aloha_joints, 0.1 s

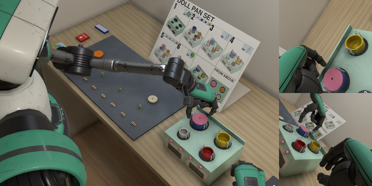R joints 23 22 -1 83 84 -74 -70, 538 -172 136, 21 46 -86, 36 79 50, 12, tips 15 33 124, 21 60 125, 4 61 125, -12 61 122, -28 63 109. L joints 42 26 -45 96 23 -75 35, 559 85 131, 0 1 -100, -99 16 1, 39, tips 15 -9 125, 15 -84 125, 7 -43 74, -10 -40 65, -22 -40 59. Torso joints 291. Base. Camera 99 -584 1029, 24 66 -71, 94 -34 0
[0.740, 0.446, -0.791, 1.676, 0.400, -1.317, 0.618, 0.41, 0.015, -0.009, 0.125, 0.015, -0.084, 0.125, 0.007, -0.043, 0.074, -0.010, -0.040, 0.065, -0.022, -0.040, 0.059, 0.404, 0.384, -0.025, 1.444, 1.461, -1.292, -1.220, 0.13, 0.015, 0.033, 0.124, 0.021, 0.060, 0.125, 0.004, 0.061, 0.125, -0.012, 0.061, 0.122, -0.028, 0.063, 0.109, 0.291, 0.000, 0.000, 0.000]

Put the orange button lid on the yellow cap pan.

[0.725, 0.493, -0.756, 1.746, 0.409, -1.368, 0.645, 0.37, 0.015, -0.012, 0.125, 0.015, -0.080, 0.125, 0.007, -0.043, 0.073, -0.010, -0.040, 0.066, -0.022, -0.039, 0.059, 0.403, 0.384, -0.025, 1.445, 1.460, -1.292, -1.219, 0.13, 0.015, 0.033, 0.124, 0.021, 0.060, 0.125, 0.004, 0.061, 0.125, -0.013, 0.061, 0.122, -0.028, 0.063, 0.109, 0.291, 0.000, 0.000, 0.000]
